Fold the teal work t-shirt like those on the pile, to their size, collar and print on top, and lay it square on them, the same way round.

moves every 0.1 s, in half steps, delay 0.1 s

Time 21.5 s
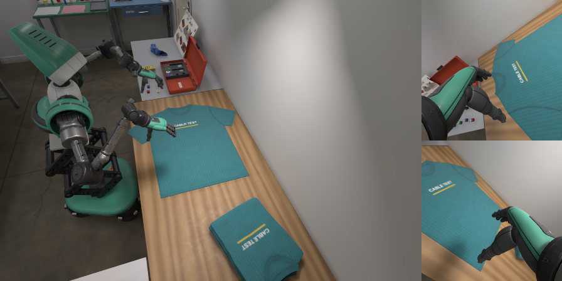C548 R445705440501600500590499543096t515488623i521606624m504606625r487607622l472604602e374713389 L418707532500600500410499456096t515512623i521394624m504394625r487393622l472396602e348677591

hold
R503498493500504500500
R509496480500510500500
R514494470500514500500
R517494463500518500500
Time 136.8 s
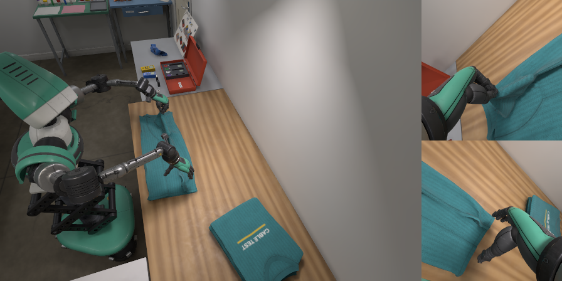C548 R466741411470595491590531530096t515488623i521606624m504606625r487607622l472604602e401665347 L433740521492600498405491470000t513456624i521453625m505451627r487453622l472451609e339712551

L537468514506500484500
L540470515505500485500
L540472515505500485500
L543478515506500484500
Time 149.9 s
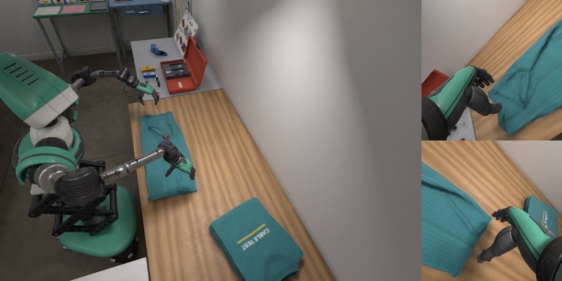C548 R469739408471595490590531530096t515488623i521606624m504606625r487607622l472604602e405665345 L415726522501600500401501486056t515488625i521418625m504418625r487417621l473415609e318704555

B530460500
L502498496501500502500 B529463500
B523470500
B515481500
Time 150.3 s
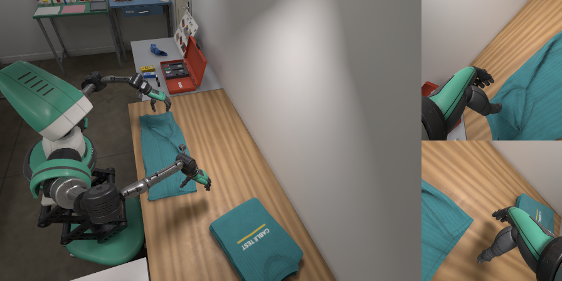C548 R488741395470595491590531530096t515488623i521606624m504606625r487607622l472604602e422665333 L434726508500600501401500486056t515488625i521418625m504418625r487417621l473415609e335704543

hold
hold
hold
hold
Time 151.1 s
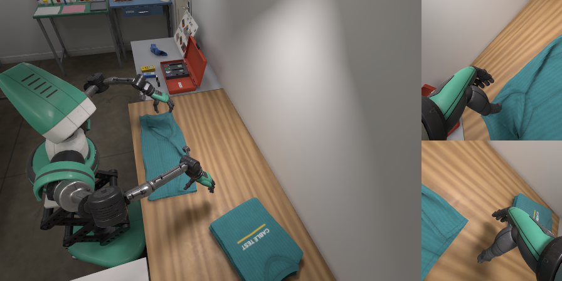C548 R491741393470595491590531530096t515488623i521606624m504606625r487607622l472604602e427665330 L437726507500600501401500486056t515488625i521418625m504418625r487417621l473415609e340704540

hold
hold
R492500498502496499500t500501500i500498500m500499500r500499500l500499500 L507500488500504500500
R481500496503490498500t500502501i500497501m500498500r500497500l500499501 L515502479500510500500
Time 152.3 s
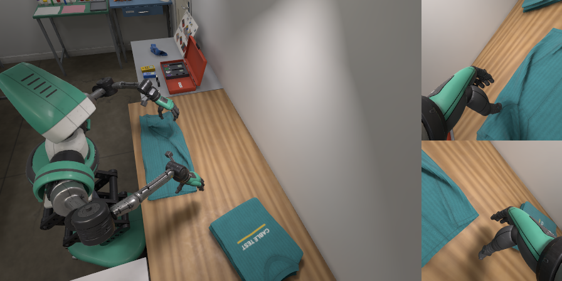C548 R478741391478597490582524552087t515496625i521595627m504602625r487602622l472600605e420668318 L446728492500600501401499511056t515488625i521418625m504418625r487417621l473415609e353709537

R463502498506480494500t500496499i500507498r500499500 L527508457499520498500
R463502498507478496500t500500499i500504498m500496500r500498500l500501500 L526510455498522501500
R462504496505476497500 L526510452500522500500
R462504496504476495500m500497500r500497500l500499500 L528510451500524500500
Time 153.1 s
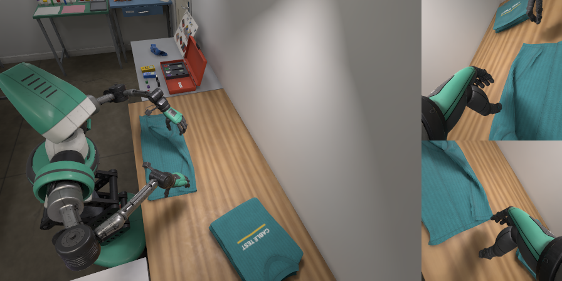C548 R463743391490599493561512578084t515497624i521595627m504596625r487596622l472597606e410678304 L457733472500600500410500543056t515488625i521418625m504418625r487417621l473415609e370714530

R465506501506474494500t500502500i500506498m500498500l500498501 L526514448500524500500
R465506501506474494500t500503500i500496499m500498500r500498500l500498501 L525514446499526498500
R466506503507476496500i500497499 L523516447497524499500
R466506503508476495500t500502500i500496500m500498500r500497500l500499501 L521516448498522501500
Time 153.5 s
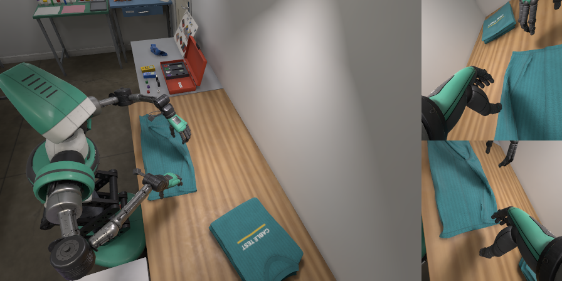C548 R455744391496600496546506589081t515500625i521598626m504594625r487595622l472596607e406686299 L463736460500600500420500560056t515488625i521418625m504418625r487417621l473415609e379716523

R467508504507474493500i500495500m500498500l500498501 L521518448500520500500
R469508503506474494500t500504500i500497500r500497500l500498501 L523518447500520500500
R470508505503476498500t500501500m500498500r500499500l501500500 L521518448500520500500
R473510506501476502500t500502500i500496500m500497500r500498500l500498501 L521520448499520498500
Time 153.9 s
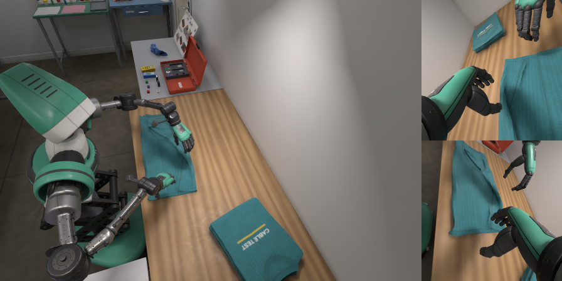C548 R449746392501600500528500596074t515503625i521593625m504592625r487591622l472594608e402692296 L467740449499600500430499571056t515488625i521418625m504418625r487417621l473415609e387717516

R474512507499474503500t500505500 L521522451499520498500
R475512509500474500500t500501500i500498500 L519522452500518500500
R476512511500476500500t500502500i500498500m500499500r500498500l500498501 L517522453500518500500
R475514509500478500500t500508500i500494500m500496500r500497500l500497501 L517522453499518498500
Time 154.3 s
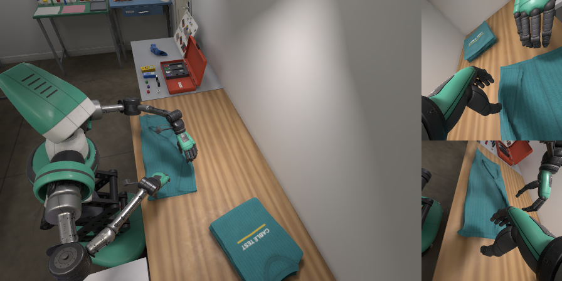C548 R443749394500600500509500600069t515506625i521590625m504589625r487590622l472592608e402692297 L472745438499600500441500581056t515488625i521418625m504418625r487417621l473415609e393719507

R478514510501478502500t499500500i500499500m500499500 L517522456499518498500
R480514510501478502500t500507500i500496500m500497500r500497500l500498500 L518522458502516499500
R481514512500480500500t500498500i500499500 L516522459502516499500
R482514509500480500500t500500499i500498500m500497500r500498500l500498500 L513522461500516500500e517494463
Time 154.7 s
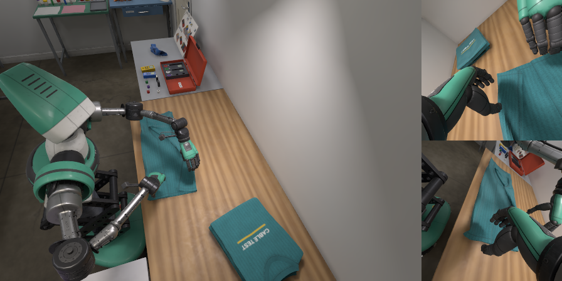C548 R438752396500600500493500600061t515510625i521586625m504587625r488587622l472588609e405689299 L476750428500600500452499588056t515488625i521418625m504418625r487417621l473415609e398720498

R482514509500480500500t500502500i500498500 L512520464500514500500
R485512510502482499500t500501500m500498500r500498500l500498500 L512518466499514498500l500501500
R486512511500484500500t500503500i500498500 L510518467499514498500
R488510510501486502500t500507500i500496500m500497500r500497500l500498500 L510516472500512500500
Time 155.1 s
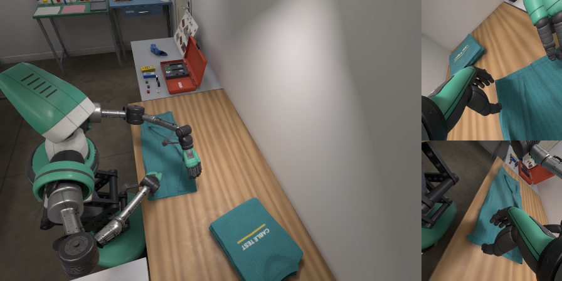C548 R435755398500600500479500598058t515511625i521584625m504584625r488585622l472586609e409685302 L478754420500600500463500593056t515488625i521418625m504418625r487417621l473415609e402719489

R489510509500486500500t500501500i500499500m500499500 L510514475500510500500
R490510506500488500500t500506500i500496500m500497500 L508514476500508500500
Rt500497500i501501500m500499500 L505508485
hold
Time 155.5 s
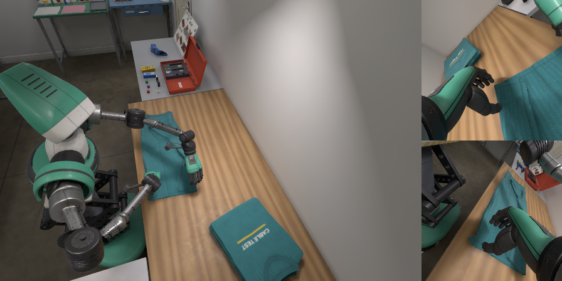C548 R433757400500600500470500595050t515516625i520580625m504582625r488582622l472585609e413683305 L480757415499600500469500595056t515488625i521418625m504418625r487417621l473416609e404718482

Rm500501500
hold
R498500501 L498500501
R499508503 L497508499500502500500
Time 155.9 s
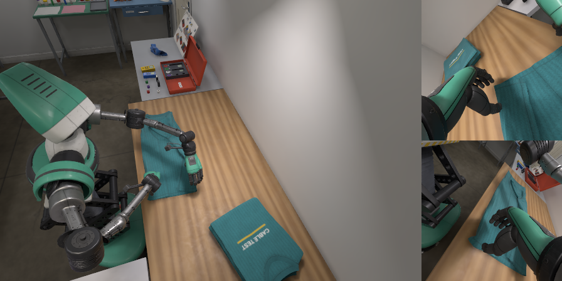C548 R433757400500600500470500595054t515512625i521582625m504582625r488582622l472585609e413683305 L480757415500600500469500595056t515488625i521418625m504418625r487417621l473416609e404718481

R499516506 L496514498
R497520507500498500500 L496520498
R497524507 L494524499
R499528506 L496528500499500498500
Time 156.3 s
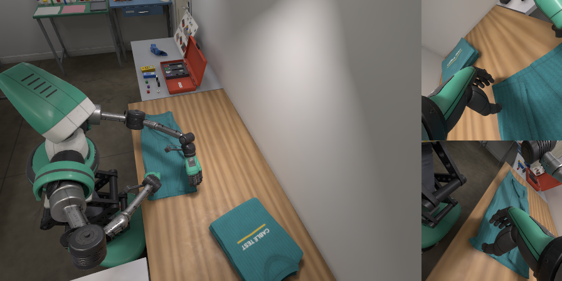C548 R432761401500600500469500595055t515512625i521582625m504582625r488582622l472585609e415683306 L480761415500600500470500595056t515488625i521418625m504418625r487417621l473416609e404720481

R498528504 L496528500
R498526504 L497528499
R498526501 L499526498
R500522500502500499500 L499522498
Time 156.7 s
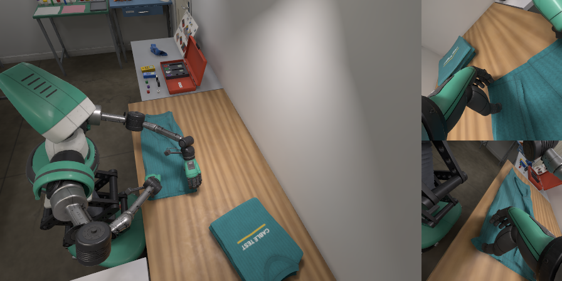C548 R432767402500600500469500595055t515512625i521582625m504582625r488582622l472585609e418683309 L479767415500600500470500595056t515488625i521418625m504418625r487417621l473416609e403723481

R500518500 L500518500
R500514500 L498516501
R500512500 L498512501
R500510500 L500510500
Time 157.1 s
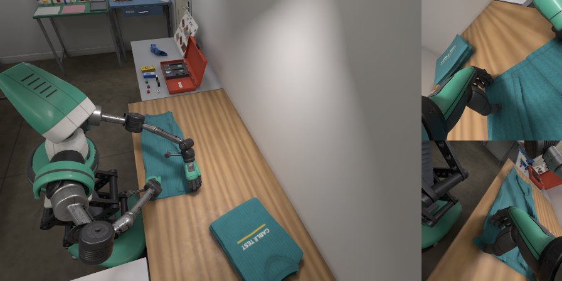C548 R432771402500600500469500595055t515512625i521582625m504582625r488582622l472585609e419684310 L479771415500600500470501595056t515488624i521418625m504418625r487417621l473416609e402725480

R500510500 L500510500i500501500m500501500
Rt499499500
Ri499500500
Rm499500500 Lt500499500
Lr501500500
Rt499502500i500498500m500498501r500498500l500498500 Lt500497500i500502500m500502500r500503500l500502500
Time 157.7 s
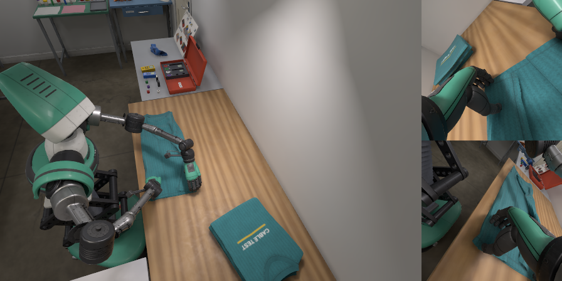C548 R432772402500600500469500595055t515512624i521582625m504582625r488582622l472585609e419684310 L479772414501600499470501595056t515489624i521418625m504418625r487417621l473416609e402725480

Rt500507499i500497500m500499500r500494500l500494500 Lt501493500i500504500r500506500l500506500
Rt500514499i500493500m500497500 Lt501486499i500507500m500504500r500506500
Rt501518497i500491499m500495499r500495500l500496500 Lt501481497i500510499m500505499r500505500l500505500
Rt501517497i500489499m500494499r500496500l500497500 Lt501483497i500511499m500506499r500504500l500504500
Rt501510498m500495500r500495500l500495500 Lt501491498m500506499r500506500l500505500
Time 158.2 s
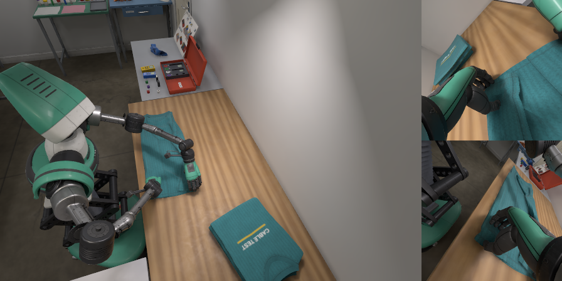C548 R432772402500600500469500595041t515522623i521577625m504579625r488577622l472579609e419684310 L479772414501600499470501595040t515478624i521423625m504422625r487423621l473422609e402726480

Rt500502501i500495500m500496501r500495500l500494500 Lt500499500m500504500r500506500l500506500
Rt499497502m500497501r500495500l500494500 Lt500503501i500502500r500506500l500505500
Rt499496501 Lt500504502m500501501l500504500
Rt499495501i500500501m500500501r500499500l501500500 Lt500505502i500499501m500500501r500500501l500500501
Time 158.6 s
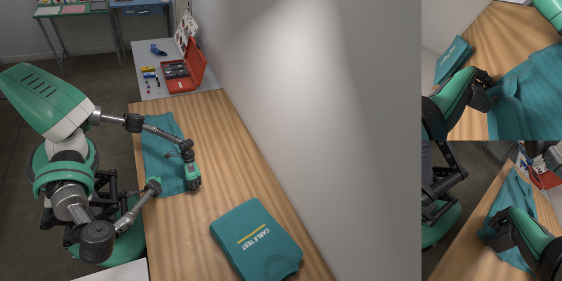C548 R432772403500600501469499595027t516530623i521571625m504573625r488571622l472573609e419685310 L479772414501600499470501595027t516471622i521430624m504428624r487430621l473428609e402726480

Rt500492501i500503500m500502500r500504500l500504500 Lt499507501i500497501m500498501r500495500l500495500
Rt500490501i500504500m500503500r500507500l500507500 L499508503t499509501i500495501m500497501r500493500l500493500
Rt500491501i500504500 Lm500496501r500494500l500494500
Rt500492501i500504501m500503501 Lt500507501i500494501
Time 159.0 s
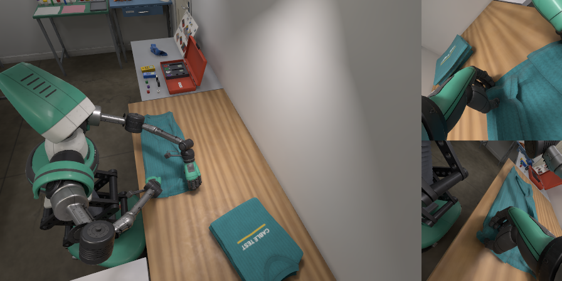C548 R432772402500600501469499595034t515524624i521572625m504574624r488573622l472575609e419685310 L479772414501600499470501595034t515477624i521429625m504427625r487428622l473425609e402726480

Ri501504501 Lm500497500r500498500
Rt500495501 Lt501504500i500495500
Rt500500501i500500501m500499501r500498500l500498500 Lt501501500i501497500m500500501r500502500l500502500
Rt500505500i500498500r500494500l500494500 Lt501498499i500499500m500499500l500501500
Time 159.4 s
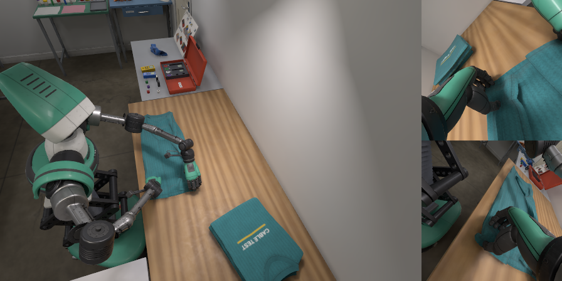C548 R432772402500600501469500595042t515518624i521575625m504575625r488576622l472578609e419685310 L479772414501600499470501595043t515482625i521425625m504424625r487424622l473422609e402726480

Rt500512498i500495499m500498499 Lt501492499i500503500m500501500r500506500l500506500
Rt501517497i500492499m500496499r500495500l500495500 Lt501486498i500507499m500503499
Rt501515497i500492499m500496499r500497500 Lt501480496i500510498m500505499
Rt501511498i500492499m500496500r500497500l500497500 Lt502475492i500514497m500507498r500502500l500502500
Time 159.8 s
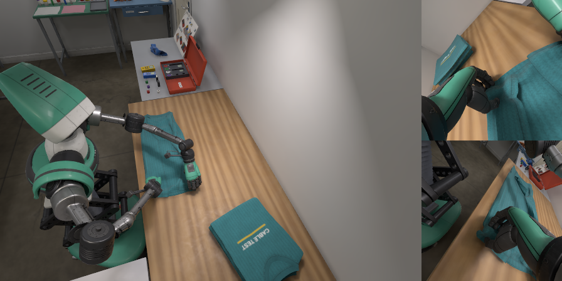C548 R432772402500600501469499595026t516530623i521570625m504572624r488570622l472572609e419685310 L479772414501600499470501595031t515473623i521429624m504426624r487430622l473427609e402726480

Rt500507498i500493499m500496500r500496500l500496500 Lt502480493i500513498m500507499r500503500l500503500
Rt500503499m500496500r500496500l500496500 Lt501489497r500504500l500504500
Rt500503499i500495499m500497500r500496500l501496500 Lt500497500m500504500r500504500l500505500
Rt500501500m500498500 Lt500498500m500503500r500504500l500505500
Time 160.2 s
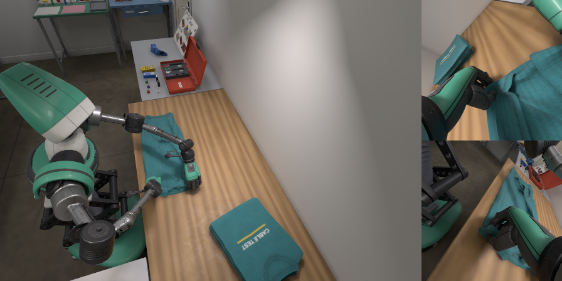C548 R432772402500600501469499595013t516537621i521564624m504567624r488565622l472567609e419685310 L479772414501600499470501595006t517457619i521438624m504433623r487433622l473431609e402726480

Rt500504499i500496499m500498500r500498500l500498500 Lt500499500i500505499r500504500l500504500
Rt501509498i499493499m500497500 Lt500499501l500503500
Rt501513496i499491498m500496500r500499500l500499500 Lt500497500i499506499m500503500r500503500
Rt502518493i499488497m500494499r500498500l500498500 Lt501490497i499509498m500504500
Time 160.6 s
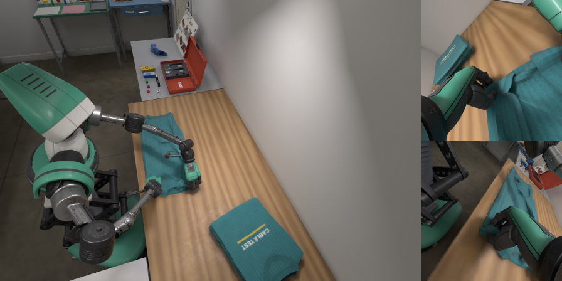C548 R432772402500600501469499595008t516540621i521562624m504565624r488563622l472565609e419685310 L479772414501600499470501595006t516458620i521438624m504435623r487437622l472436609e402726480

Rt503520491i500486495m500493498r500497500l500497500 Lt501486494i499512497m500506499r500502500l500502500
Ri500485495m500493498r500497500l500497500 Lt502483492i500514495m500506498r500502500
Rt503521490i499484495m501492498r500497500l500497500 Lt503480490i500516494m500507498r500503500l500503500
Rt503523488i499482494m501492498 Lt503478489i499517494m500507498
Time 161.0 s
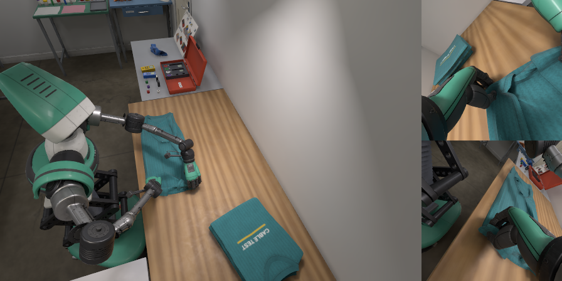C548 R432772402500600501469499595004t516542621i521561624m504562624r488560622l472562609e419685310 L479772414501600499470501595003t516457620i521439624m504438624r487440622l472438609e402726480

Rt503524487m501491497r500497500l500498500
Rt503525487i499481493l500498500 Lt503476487i499518493m501508497r500502499l500502500
Rm500491497r500497499 Li500519493
Rt503526486i499480492l500498500 Lt503475487m501508497r500502500
Rm500491497 Lt503475487r500502500l500501500
Rt504527486r500498500 Li498520492m500509497l500501500
Rm501490496 Lr500502500
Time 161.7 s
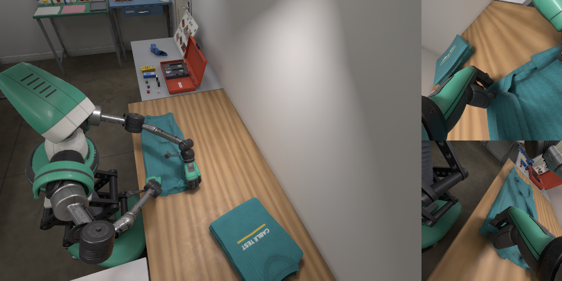C548 R432772402500600501469499595003t516542621i520561625m504560624r488557622l472558609e419685310 L479772414501600499470501595002t517456621i522440625m505439624r487443622l472441609e402726480

Ri500479492l500499500 Lt503474486l500501500
Li500521492r500502500
Rm500490496r500498499 Ll500501500
Rt503528485 Lm500509497
hold
Rr500498500l500499500 Lt504473485m500509496l500501500
Li502522491r500502499
R499504498i499479491m501490496 L502506503m501509496
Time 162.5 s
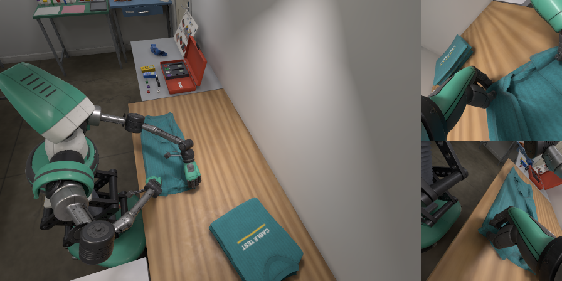C548 R432772402500600501469499595003t517542622i521560625m504560625r487556622l472557609e419685310 L479772414501600499470501595001t515457621i518440625m504441625r487444622l472443609e402726480

R499496498 L502498503
R498488501 L499488503t502472485i493520492
R498478504m500489496 L498478504i491518493m500510496l500501500
R497470507t502529485i495480492 L497470507t502471485i492519492
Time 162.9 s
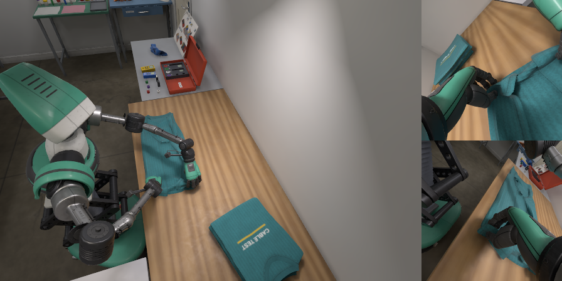C548 R432771402500600501469499595003t518542622i525559625m505560625r487556622l472556609e419684310 L479771415500600499470501595001t518457622i528442625m504440625r487445622l472444609e402725481

R497468507r500498499 L497468509497500499500i497522491m500511496r501502500
R497468509497500499500i495479491l501499500 L497466509
R496468512t503530484i497478491m500489495r500497499 L497466514494500499500t504471484l500501500e498490523
R495466515497500499500 L495466515493500497500t503470484i490518492m501512495r500503499l500502500e496492527
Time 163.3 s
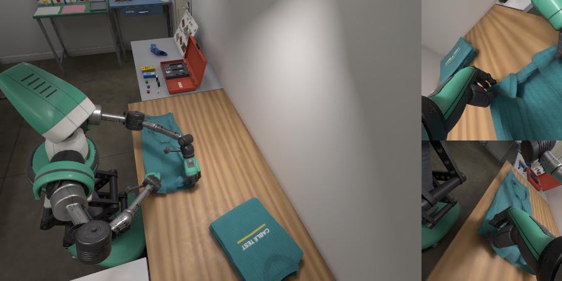C548 R432764404500600500469500595002t516542622i521560626m504559625r487555622l472556609e418682310 L478764416501600498470502595000t517457622i530444625m503440626r487445622l472445609e402724484

R495466518i501477491 L495470518493500497500e493496526
R495470518497500499500m501489495r501498500l500499500 L495470518494500499500i492517492r500502500
R494474516 L496472519494500499500i496521491
R494476516i500477490 L496476517494500499500m502513494l500501500
